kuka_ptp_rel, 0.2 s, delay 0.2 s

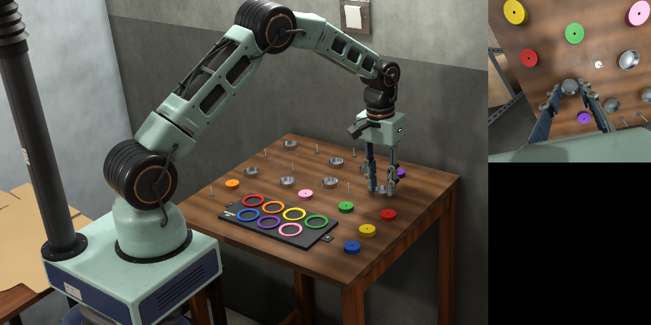R joints 17 51 3 77 -3 53 -13, 607 -152 30, -1 0 -100, -1 100 0, 39. Torso joints 341. Base. Camera -661 -924 882, 64 61 -46, 65 -76 -11

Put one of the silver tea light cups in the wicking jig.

PTP_REL {A1 0.03, A2 -1.85, A3 0.05, A4 0.46, A5 0.09, A6 1.35, A7 -0.03}
GRIP(38.7)
